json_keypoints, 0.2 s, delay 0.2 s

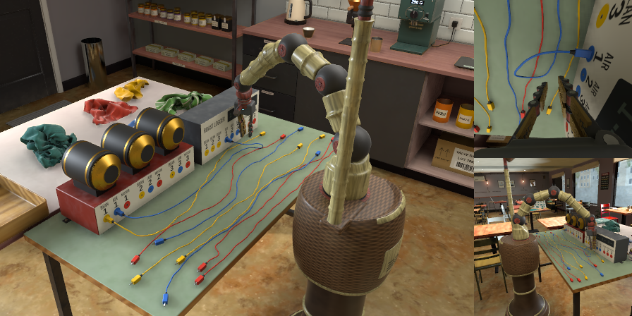R 689 -276 82, 3 -17 -99, 98 22 -1, 25. Base. Camera -507 1333 1135, 53 -68 -51, -78 -62 1
{"arm": {"points": [685.2, -255.6, 200.5, 667.1, -280.7, 82.5, 710.6, -271.1, 82.2]}, "base": [0.0, 0.0, 0.000]}

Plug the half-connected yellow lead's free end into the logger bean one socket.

{"arm": {"points": [699.7, -355.3, 191.6, 677.5, -377.8, 73.7, 722.0, -376.1, 73.4]}}
